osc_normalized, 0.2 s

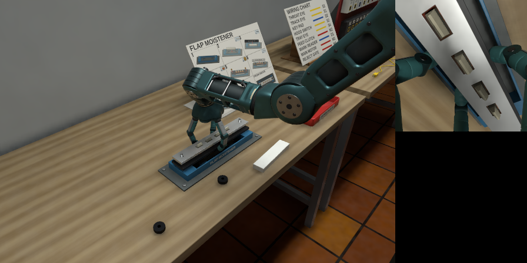R 489 -256 44, -4 2 -100, 5 100 2, 62, tips 0 -36 151, 39 23 152, -31 18 151. Base. Camera 324 467 590, 22 -79 -56, -97 -24 -5

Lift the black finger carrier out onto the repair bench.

[0.001, -0.003, 0.113, 0.000, 0.000, 0.000, 0.38, 0.000, 0.000, 0.000, 0.000, 0.000, 0.000, -0.007, 0.001, 0.006, 0.000, 0.000, 0.000]
